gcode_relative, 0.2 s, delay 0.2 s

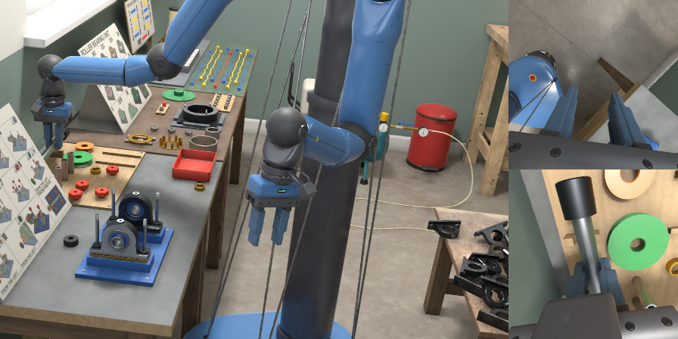R 390 -601 56, -1 0 -100, -69 72 0, 19. L 420 275 179, 13 2 -99, 94 -32 12, 40. Base. Camera 1267 1032 832, -66 -63 -41, -72 69 9

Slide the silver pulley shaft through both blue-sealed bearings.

T1 G91 G1 X-5.0 Y38.3 Z29.9 A-0.6 B-0.3 C5.0 S0.4
